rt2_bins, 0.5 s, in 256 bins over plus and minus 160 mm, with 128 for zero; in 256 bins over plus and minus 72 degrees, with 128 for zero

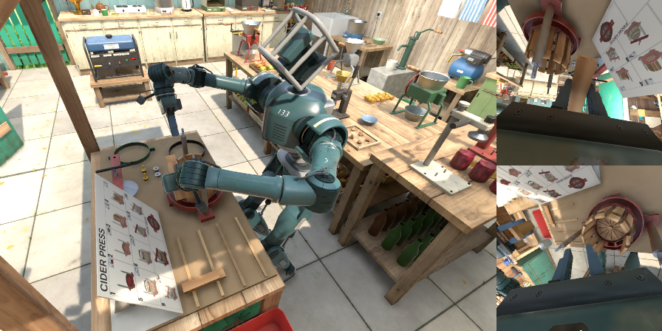R 501 -52 337, -2 52 -86, 0 -86 -52, 27. L 550 165 299, 11 -71 -69, 99 7 9, 29. Base. Camera 621 760 846, -36 -68 -64, -90 43 5

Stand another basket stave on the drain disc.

0 145 139 156 142 123 138 193 106 49 124 122 136 135 209 128 128 128
